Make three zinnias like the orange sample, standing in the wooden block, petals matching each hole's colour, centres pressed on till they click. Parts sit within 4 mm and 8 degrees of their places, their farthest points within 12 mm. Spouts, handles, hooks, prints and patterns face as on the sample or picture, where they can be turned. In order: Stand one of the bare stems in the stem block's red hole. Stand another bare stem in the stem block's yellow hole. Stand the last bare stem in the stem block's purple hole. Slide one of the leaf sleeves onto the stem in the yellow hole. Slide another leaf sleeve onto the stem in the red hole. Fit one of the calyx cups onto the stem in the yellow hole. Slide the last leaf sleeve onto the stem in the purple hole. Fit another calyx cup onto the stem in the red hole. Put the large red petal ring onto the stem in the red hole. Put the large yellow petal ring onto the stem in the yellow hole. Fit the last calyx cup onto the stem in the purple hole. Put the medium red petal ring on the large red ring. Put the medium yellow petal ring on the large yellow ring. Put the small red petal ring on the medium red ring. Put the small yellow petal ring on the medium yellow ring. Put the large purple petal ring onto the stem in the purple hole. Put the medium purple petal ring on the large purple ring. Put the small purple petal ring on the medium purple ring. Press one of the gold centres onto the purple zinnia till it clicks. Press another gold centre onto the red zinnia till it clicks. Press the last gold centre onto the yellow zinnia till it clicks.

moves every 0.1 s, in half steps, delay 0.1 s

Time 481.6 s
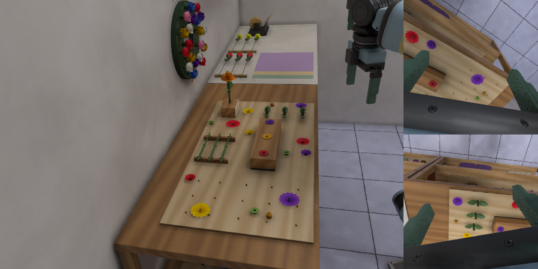C532 R627606559500600500508500400110e679557616 L595615467500600499507499400110e633576401

hold
B503501497
B512504490
B524507481
B536511472
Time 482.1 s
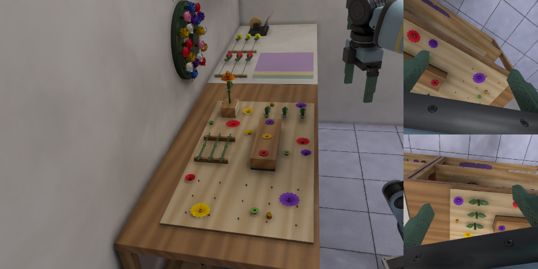C532 R625606560500600500505500400110e678557615 L590615468499600499504499400110e625576401

B546513465
B554515459
B558516455
B560516453
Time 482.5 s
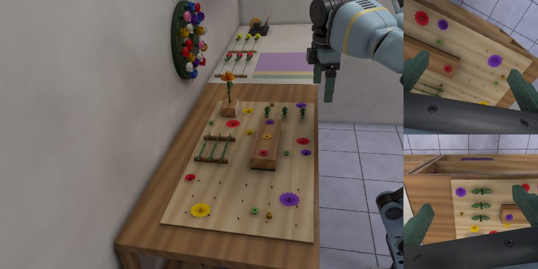C532 R610606562500600500492500400110e670557611 L565615476500600499492499400110e592576405

B560516453
B557515455
B551514460
B542512467
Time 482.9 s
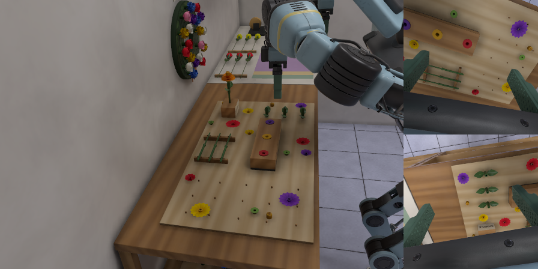C532 R595606568500600500479500402110e661557608 L538615488500600499478499402110e556576415

B532510474
B521506483
B510503492
hold
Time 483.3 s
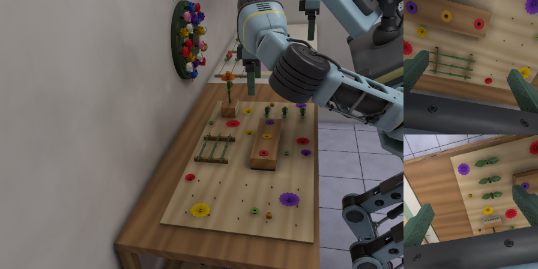C532 R589607571500600500473500404110e658557607 L528615495500600499473499404110e542576420

hold
hold
hold
hold
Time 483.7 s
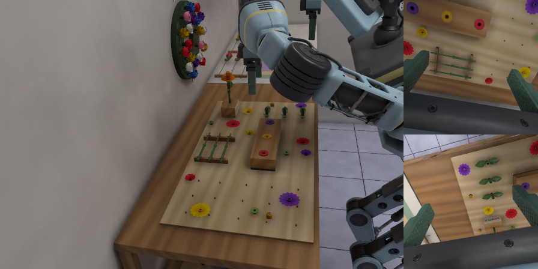C532 R590606571500600500473500404110e658557607 L529615495500600499473499404110e542576420

hold
hold
hold
hold
R499498504498502501500
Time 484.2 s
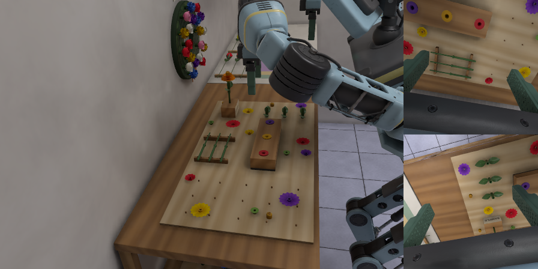C532 R590606571500600500473500404110e658557607 L529615495500600499473499404110e542576420

R501496510499506502500
R502496516497508505500
R504494522495510505500
R505494526493514506500e526518512
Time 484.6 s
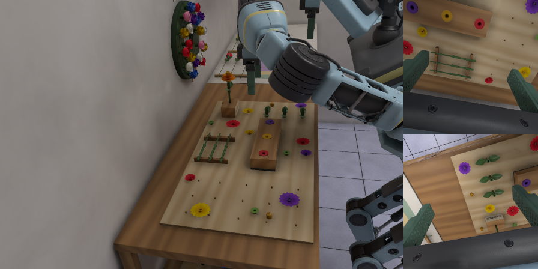C532 R590606573498600498469498405110e661560609 L529615495500600500473499404110e542576420

R506494530491518506500e530522511
R507494533489520507500e531530517
R508496539488520509500e532536521
R507498542488522509500e533542522
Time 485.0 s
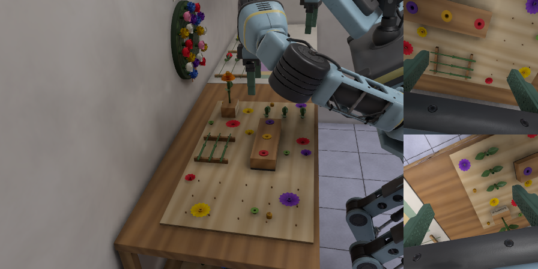C532 R591604580492599491456489411110e668567612 L529615495500600500473499404110e542576420

R507502542486522508500e529548523
R507504542482522509500e527554524
R505508542481522507500e525560526
R504514540479522507500e519564526
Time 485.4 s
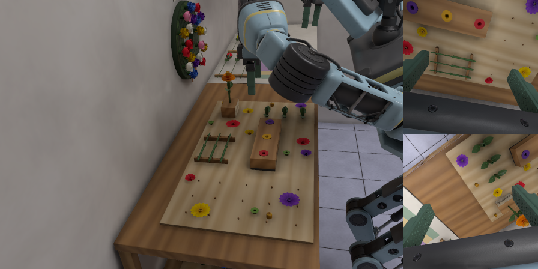C532 R593605590482597481443474422110e674579618 L529615495500600500473500404110e542576420

R499518537477520506500
R494522533476518504500
R489526528476518502500
R483528521478514502500e485570522
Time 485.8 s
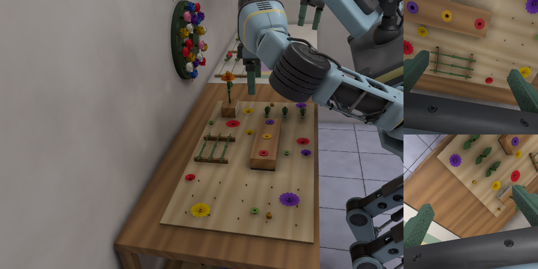C532 R592609597474591467434459437110e675595624 L529615495500600500473499404110e542576420

R476530510477510500500e471570522
R469532502477508498500e460570523
R464530495478506495500
R457528484482502494500e440558516 Le501498502
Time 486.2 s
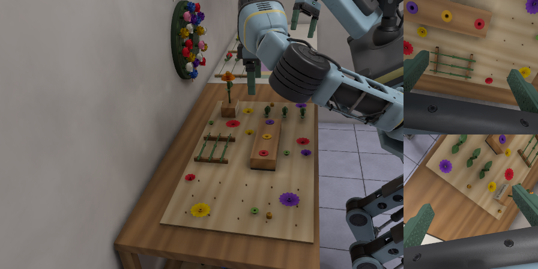C532 R586615599472584454429449451110e666610629 L529615495500600500473499404110e542576420

R450528476486498493500e429552514
R446520467490496492500e420540509
R446516458491494490500e420526504
R444510453495494489500e415514499
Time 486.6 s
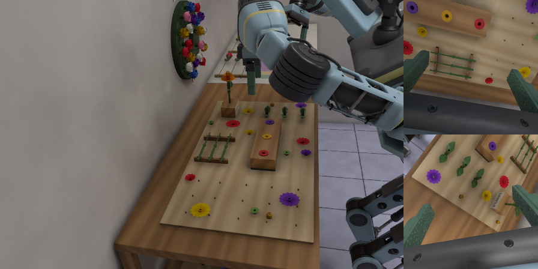C532 R575621593478580444427449455110e649619630 L529615495500600499473499404110e542576420

R442506445497494488500e412506494
R437502434494494485500e404498488
R437498423491496482500e400490481
R440496419493496479500e400482474
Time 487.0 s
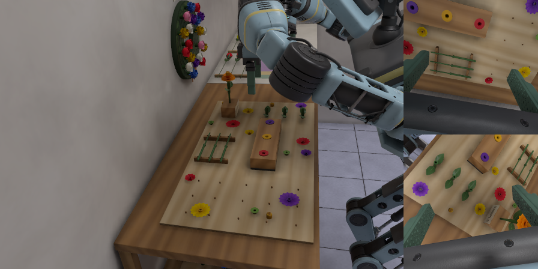C532 R562622580489579440424455454110e628619628 L529615495500600499473499404110e542576420

R444494420496498478500e412470471
R450492420502500477500e417464466
R458492424505500480500e420460461
R462494427510502481500e429456458
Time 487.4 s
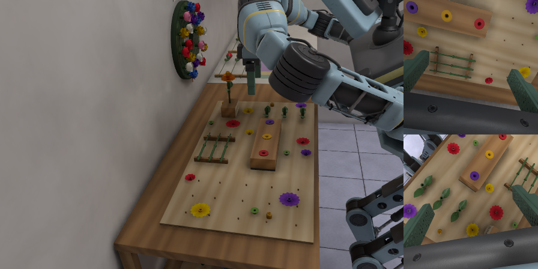C532 R550620562504579439418469453110e609611620 L529615495500600499473499404110e542576420

R468494434512504482500e440452460
R472494441513504486500e452452459
R476498448515506488500e456458460
R480496454516506490500e463458460
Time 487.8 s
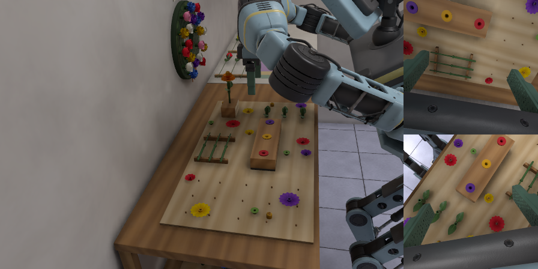C532 R543619548513584447413484453110e597601611 L529615495500600499473499404110e542575420

R483498459514506492500e470458462
R485498467514506492500e477466467
R487496472513506495500e482466470
R490500478512506497500e488474476
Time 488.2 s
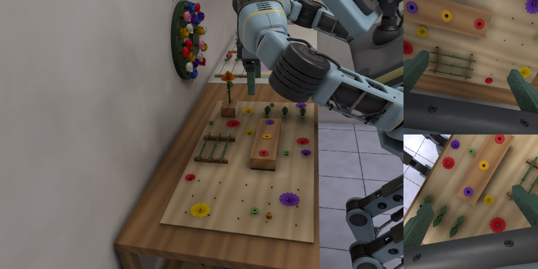C532 R540619540517588456411495456110e591593603 L529615495500600500473499404110e542575420

R492500484508506498500e491480482
R495498489506504498500e492486486
R496500493504502499500e496492491
R499500496
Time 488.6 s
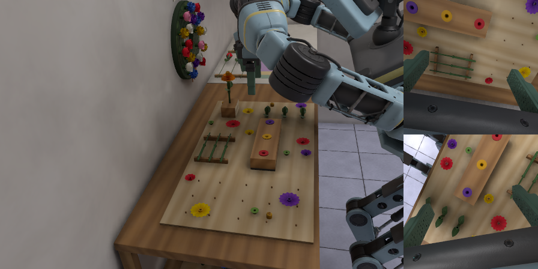C532 R538618536517590461409500459110e590590600 L529615495500600499473499404110e542576420

R500500500
hold
hold
R500502500500500500460 L502502499
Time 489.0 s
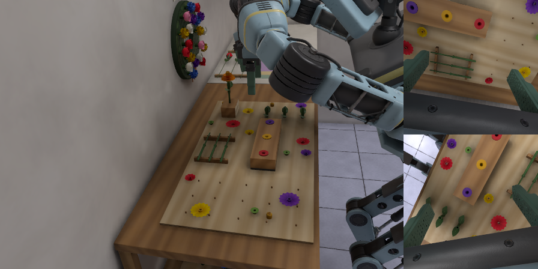C532 R538619536517591461409500459110e590589600 L529615495500600499473499404110e542576420

R492512494500502500460 L508514492
R482524486498506501460 L518530483
R468544473494514502460 L530548474
R455560464492522502461 L537560468
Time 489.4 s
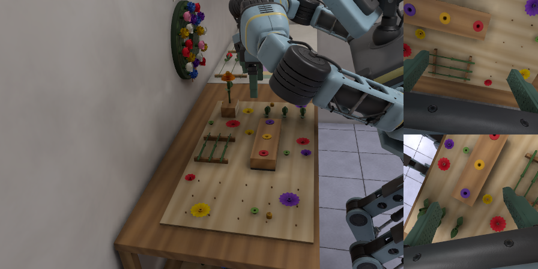C532 R535622534516590460408499462071e588592599 L532620492499600500473499404110e541578415

R448574458490528501500 L532552473
R443578455486532502500e483538492 L522534482
R443578455484534502500 L512516491
R443578457484536502500
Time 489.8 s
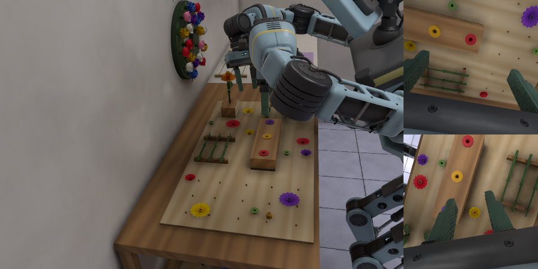C532 R524638524505586449402496483039e583601596 L538629487500600500473499404110e541582410

R443578457482536501500
R443578455479536499500
R443580457481534499500
R446580458481530499500e483554475
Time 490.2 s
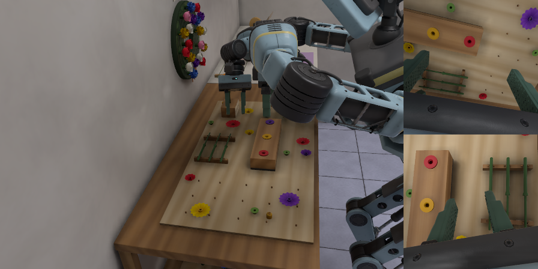C532 R511656515491578438401497510039e579613592 L538630487500600500473499404110e541582410

R454574465483524498500e485550473
R464566472487518499500e487546474
R478550485494510500500
R492534494498504501500
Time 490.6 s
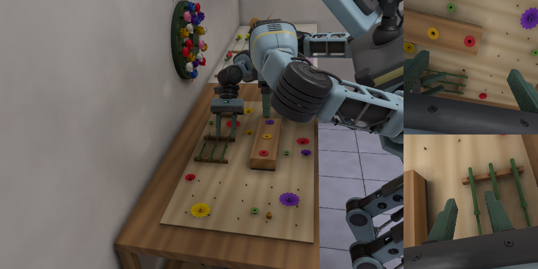C532 R502671507482571432403500526039e576623587 L538629487500600500473499404110e541582410

R498516499498502501500
hold
hold
hold
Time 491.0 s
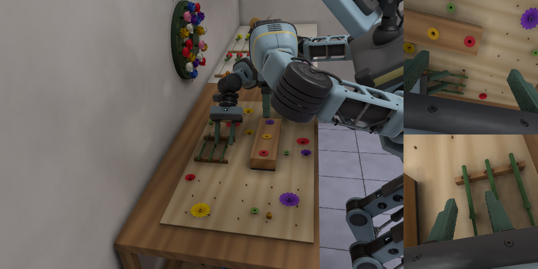C532 R502674507481571432404501527039e576625587 L538629487500600500473499404110e541582410

R502510491500500500482
R502522483500498500500
R500530485
R500530492
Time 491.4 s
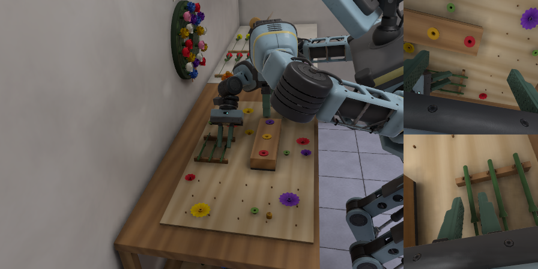C532 R502678505482571432404501526021e575627585 L538629487500600500473500404110e541582410

R501522496
R502512499
R500506500
hold
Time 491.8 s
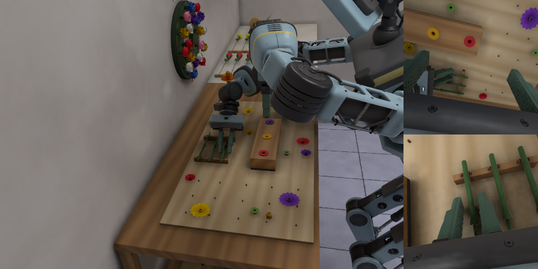C532 R502681504482571432404501527021e575629584 L538629487500600500473499404110e541582410

hold
hold
R501498502501500502485
hold
R500500500500500500500
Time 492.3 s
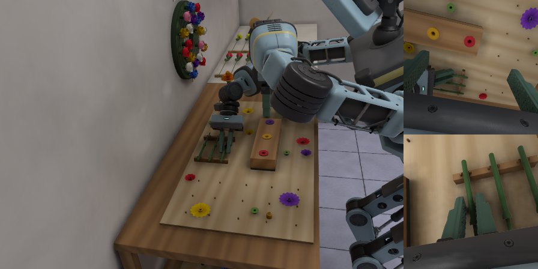C532 R502681504481571432404500527007e576629584 L538629487500600500473500404110e541582410

R499500498499500498497
hold
hold
hold
R500486500 L497500490
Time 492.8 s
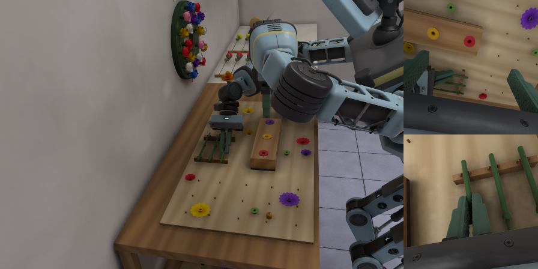C532 R502681504482571432404501527006e575629584 L538629487500600500473500404110e541582410

R500470500501498504500 L494500477
R502458499504486514500 L488500455e509504456
R504456499509470527500 L484500438e513508441
R506454498513456542500 L483500434e515514438
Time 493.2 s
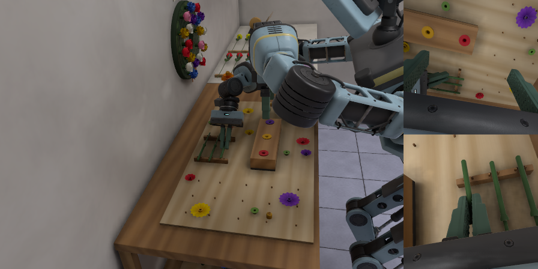C532 R502675504482571432402493519006e575625585 L536629480500600500473500404110e542583401

R514458496514444552500e505484513 L483502442e515514446
R518462497515440558500 L487500458e513508462
R519464495516438560500 L493500473500500500500
R523474494517438558500
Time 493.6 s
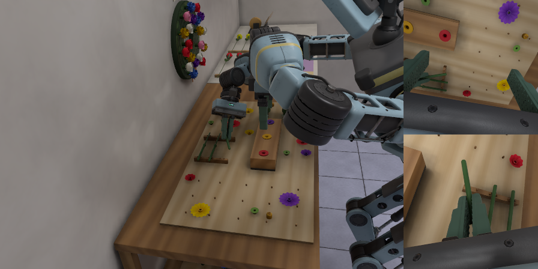C532 R505665503481571432414454477006e577623588 L533629468500600500473500404110e545585392

R525476493517438558500 L499500496
R527478493518436559500
R530482494518436559500e510498516
R529484492516436560500e510496516
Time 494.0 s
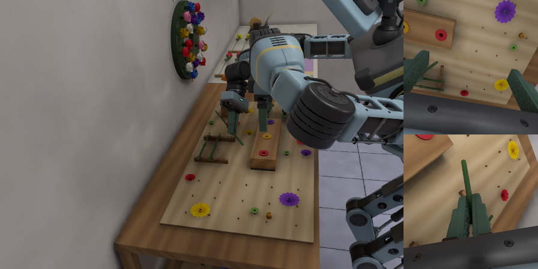C532 R511660502481571432463431438006e579623592 L532629467500600500473500404110e545585391

R529484492516436560500
R531486492518436559500
R533488491518438559500
R535490491517438558500
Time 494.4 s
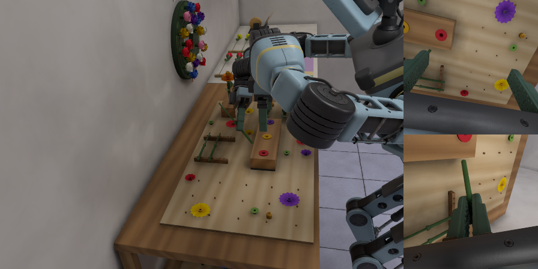C532 R518657500481571432528438427006e581623595 L532630467500600500473500404110e545585392

R535492493517438558500e510500514
R537492490515438558500e510498514
R539492490515440556500
R537492492515448548500
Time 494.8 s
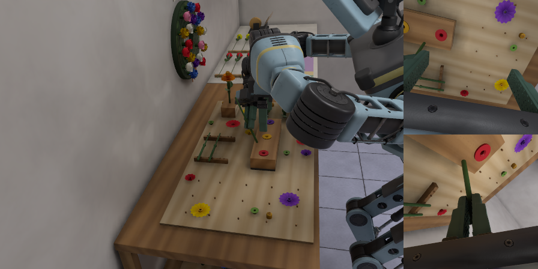C532 R525655499481571432575466443006e582624597 L532630467500600500473500404110e545585392

R531496494512458538500
R523498494507472527500
R515498496505482517500
R508498498
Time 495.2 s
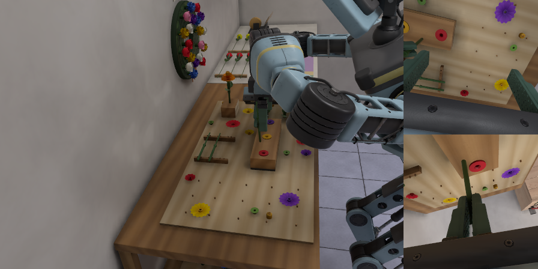C532 R532654497481571432596498471006e584624599 L532629467500600500473500404110e545585392

hold
R500500500500500500500
hold
R499500498
R501500487
R501500473
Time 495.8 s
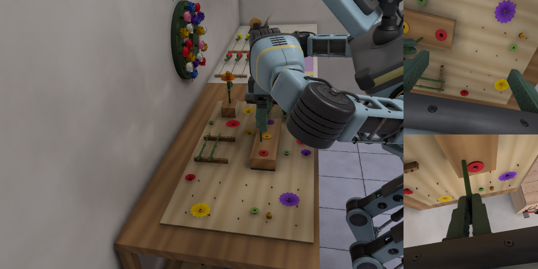C532 R533654496481571432596500473006e584624598 L532629467500600500473500404110e545585392

R500502461
R501504456e478492471
R503506462
R501506473
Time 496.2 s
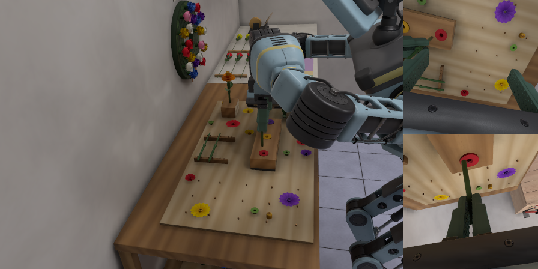C532 R533654488481571432596500473006e580623593 L532630467500600500473500404110e545585392

R500508485
R501512496
R501512498
R502512499
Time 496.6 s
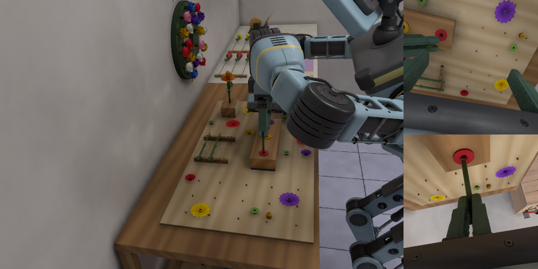C532 R533656485481571432596500473006e579625591 L532629467500600500473500404110e545585392

R500512500
R498514501
R500522500
R500528500
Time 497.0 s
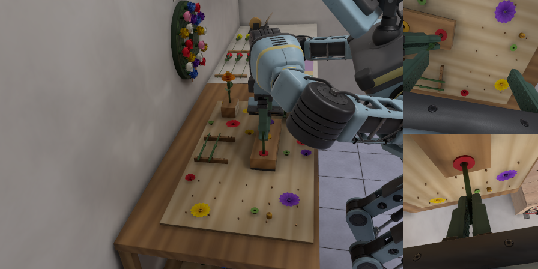C532 R533659485481571432596500473006e579627591 L532629467500600500473500404110e545585392

R500530500
R501528502
R501522502
R500516500
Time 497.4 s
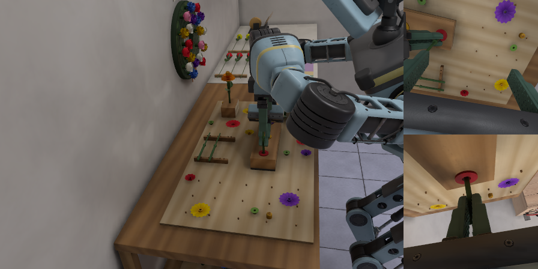C532 R533666485481570432596500473006e580630591 L532629467500600500473500404110e545585392

R500510500
R500504500
R500502500
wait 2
R500502500500500500534 L497500490
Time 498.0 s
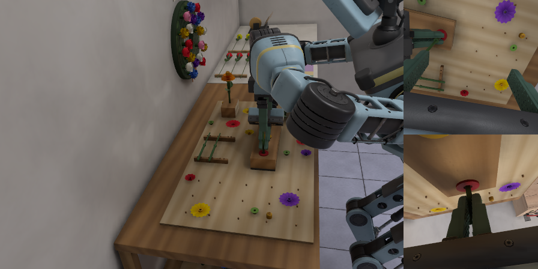C532 R533667485481570432596500473006e580631591 L533629467500600500473500404110e545585392

R501500502 L494500479
R503490510 L491500467
R506474521500502500500 L487500460
R508452531497510490500e514470529 L491500465
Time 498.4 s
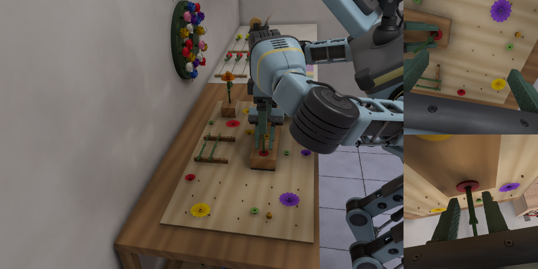C532 R534666487481570432596500473040e581630593 L531629462500600500473500404110e547588386

R511434534495520481500e514458529 L494500479
R507422525492532469500e507454519 L497500490
R504414514487544458500e500452506
R502414506485550452500e499450502
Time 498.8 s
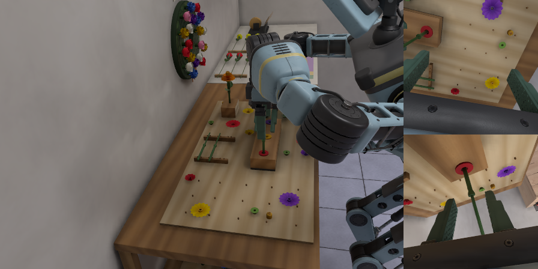C532 R535651493480571432588481455040e583620598 L530630458500600500473500404110e548589384

R501416502485552450500
R496420501485552450500
R488428503486552448500
R473450509487550452500
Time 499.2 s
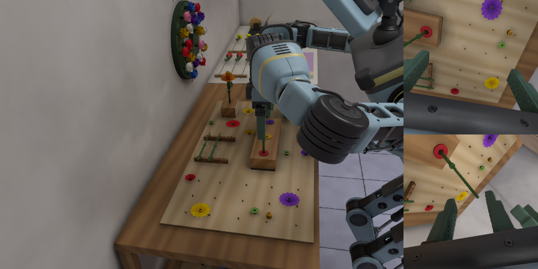C532 R535633494481571432551448431040e582610596 L530629458500600500473500404110e548588384

R458476515486548454500e496478491
R449506517485550452500
R445530518485554450500
R447546518484556448500
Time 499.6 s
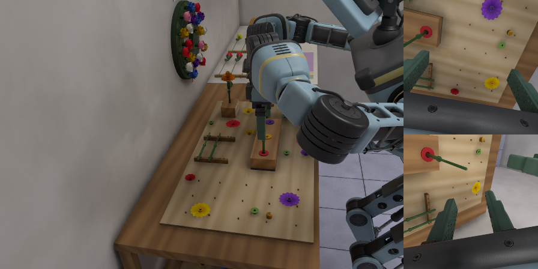C532 R525630497481571432500431428040e581608594 L530629458500600500473500404110e548588384

R449552519484558446500
R453554518484558446500
R455554516484556448500e491514488
R455556516486554448500e490514484
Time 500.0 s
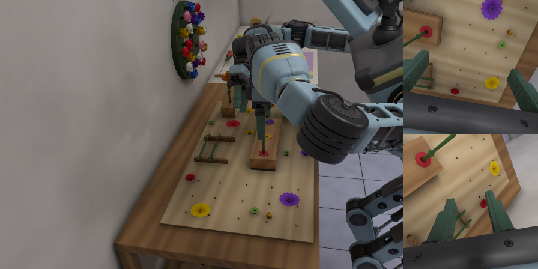C532 R514641501481571432443435449040e579613592 L530629458500600500473500404110e548588384

R453558516486554448500e492518484
R453560516485554450500
R453564518485554450500
R453566516487552452500
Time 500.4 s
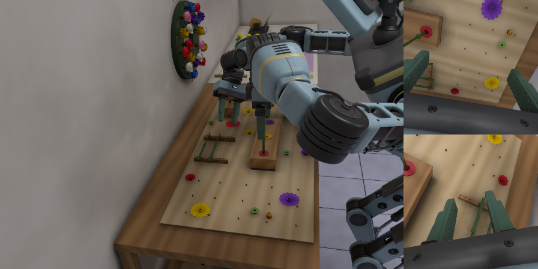C532 R504654504481571432408462486040e576618587 L530629458500600500473500404110e548588384

R453566516488548455500
R458562515490542463500
R468558512492532471500
R481544507494520483500
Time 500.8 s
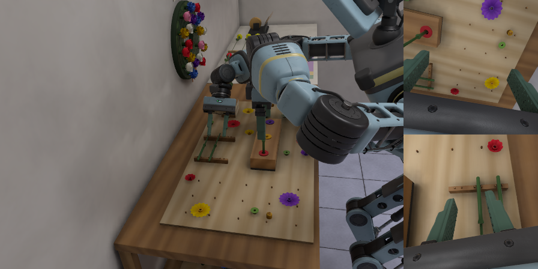C532 R495667507481571432402491518040e573623582 L530630458500600500473500404110e548588384

R492530502498510492500
R498516501
hold
hold
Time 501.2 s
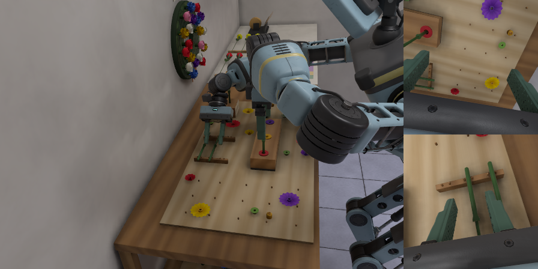C532 R493674508481571432404500528040e573627578 L530629458500600500473500404110e548588384

hold
R499510496500498500482
R497522490e496508486
R497530490e496510486
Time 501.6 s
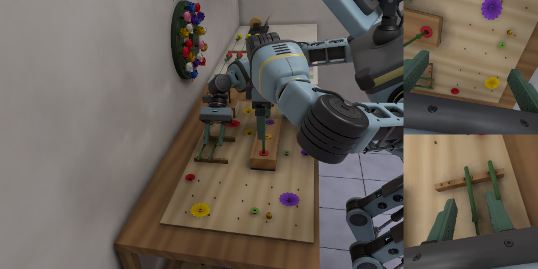C532 R492677507481571432404500527040e572628577 L530630458500600500473500404110e548588384

R499528496
R499522498
R500512500
hold
